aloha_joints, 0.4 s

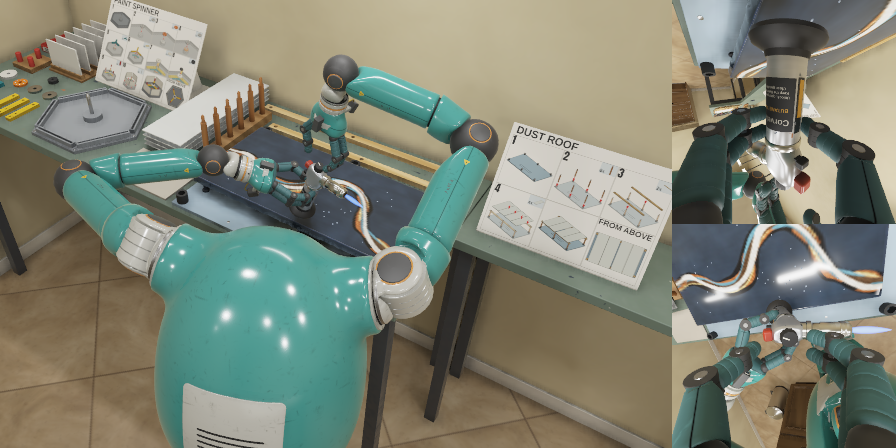R joints 121 49 -65 100 -70 91 22, 421 2 1157, 12 20 -97, -48 -85 -23, 50, tips 0 -34 146, 12 33 147, -12 33 147. L joints 65 74 -48 129 -87 25 66, 431 30 1054, 28 -89 -37, 95 20 26, 32, tips 0 25 145, 12 -25 146, -12 -24 146. Torso joints 458. Base. Camera -762 -269 2000, 74 14 -65, 21 -98 3
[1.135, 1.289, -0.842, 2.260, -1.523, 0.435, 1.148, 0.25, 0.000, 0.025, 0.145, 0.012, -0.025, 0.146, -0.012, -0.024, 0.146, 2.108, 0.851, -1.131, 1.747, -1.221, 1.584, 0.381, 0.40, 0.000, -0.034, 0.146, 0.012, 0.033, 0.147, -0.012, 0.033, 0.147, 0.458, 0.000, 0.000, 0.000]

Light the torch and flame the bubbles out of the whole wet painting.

[1.133, 1.289, -0.843, 2.259, -1.521, 0.434, 1.145, 0.14, 0.000, -0.006, 0.132, 0.012, 0.002, 0.136, -0.012, 0.002, 0.136, 2.087, 0.961, -1.075, 1.851, -1.223, 1.492, 0.395, 0.40, 0.000, -0.034, 0.146, 0.012, 0.033, 0.147, -0.012, 0.033, 0.147, 0.459, 0.000, 0.000, 0.000]
